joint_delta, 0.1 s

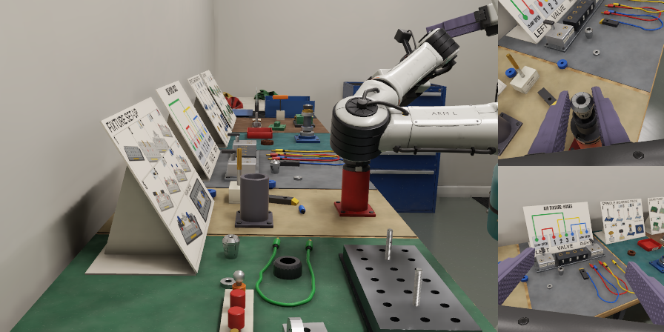R joints 88 110 -13 138 -75 78 46, 320 -356 422, 96 0 -29, -3 -100 -8, 128. L joints 86 28 -58 135 -121 95 64, 428 -3 224, 66 -43 -61, -54 -84 0, 32. Torso joints 293. Base. Camera 129 1167 380, 43 -87 -22, -89 -45 1

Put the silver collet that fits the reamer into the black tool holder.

L494501492506487498501470 B500500500
